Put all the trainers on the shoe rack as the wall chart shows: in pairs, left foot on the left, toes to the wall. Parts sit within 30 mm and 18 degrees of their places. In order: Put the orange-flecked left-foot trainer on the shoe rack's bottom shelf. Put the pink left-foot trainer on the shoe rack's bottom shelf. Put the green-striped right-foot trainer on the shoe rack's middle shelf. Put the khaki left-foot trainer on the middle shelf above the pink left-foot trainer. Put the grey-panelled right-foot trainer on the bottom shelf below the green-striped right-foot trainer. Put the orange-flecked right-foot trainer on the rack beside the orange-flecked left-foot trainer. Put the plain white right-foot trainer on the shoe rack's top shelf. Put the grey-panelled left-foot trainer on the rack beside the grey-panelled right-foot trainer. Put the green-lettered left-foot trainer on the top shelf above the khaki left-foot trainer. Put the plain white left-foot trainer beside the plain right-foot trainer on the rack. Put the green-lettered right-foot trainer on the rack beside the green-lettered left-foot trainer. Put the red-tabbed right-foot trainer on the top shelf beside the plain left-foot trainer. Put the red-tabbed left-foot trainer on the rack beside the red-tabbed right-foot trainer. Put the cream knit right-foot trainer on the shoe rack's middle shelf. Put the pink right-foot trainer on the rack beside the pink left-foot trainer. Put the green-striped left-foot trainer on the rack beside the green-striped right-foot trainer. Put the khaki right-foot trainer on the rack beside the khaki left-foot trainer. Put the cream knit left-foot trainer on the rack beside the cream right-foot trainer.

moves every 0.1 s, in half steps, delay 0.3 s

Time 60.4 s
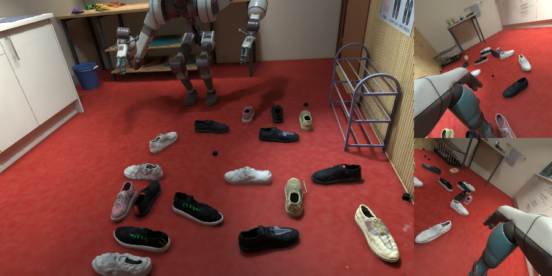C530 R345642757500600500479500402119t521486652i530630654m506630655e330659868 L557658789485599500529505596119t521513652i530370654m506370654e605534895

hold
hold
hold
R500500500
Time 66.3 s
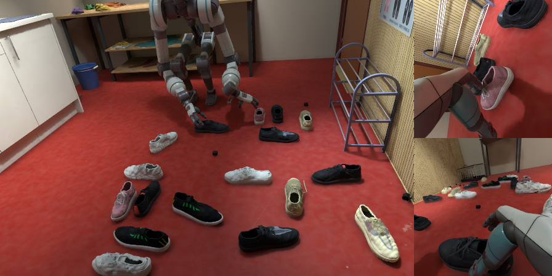C530 R469754743566574487480500402104t522495654i530620655m506620654e390683875 L559745770514582555403501523107t522506654i530378655m506378654e539678858

R500514500t499497500i500489500m500489500 L507578496t500490500i500511500m500511500
Ri500489500m500494500 L497586505t500490500i500511500m503511502
R500506500i500489500m500501500 L494590512t500490500i500496500m505513503e488504494
Ri500489500 L494578518t500491500
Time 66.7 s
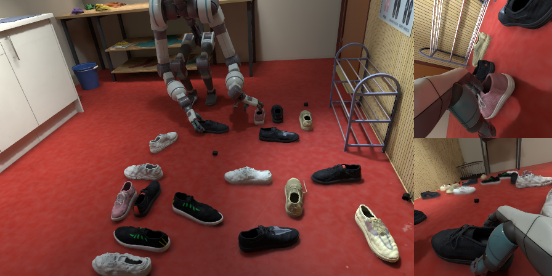C530 R469766743566574487480500402081t522505654i530607655m506607654e391684871 L567752765513582556402502519092t522498654i530385655m503387653e539679851

Rt500505500i500498499m500498499 L495564524t500491500m507502503
Rt500518501i500493499m500492499 Lt500491499m508502502
R500504502500500500500t501530500i500488498m500489499 L498554525t500492500
R500502500t501530500i500484498m500491499 Lt500492500m510505504
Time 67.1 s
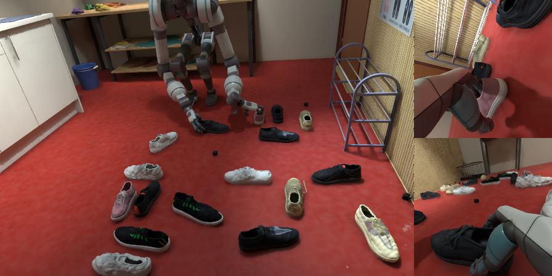C530 R469766743566574486480500402080t521499654i530596655m506605655e391684871 L568759762521580556403511521079t522486654i529392655m498382652e537680846

Rt501529499i500481497m500490499 Lt500492500i500499500
Ri499480496m500489498 Lt500493500m511507505
Lt500494500
R500504500t501526498 Lt499494500i500499500
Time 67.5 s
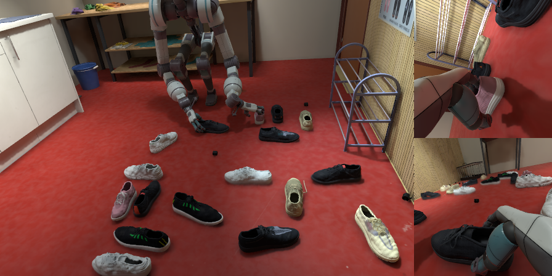C530 R469766743566574486480500402073t522505654i530596655m506601654e391684871 L568761763523580556403513521076t522476653i530386655m495375649e537680845

Lt500504500i500501500
R500504500 Lt500497498i500506500m511511505
Lt501487496i500513501m511515506
Lt502477493i500517500m511518505
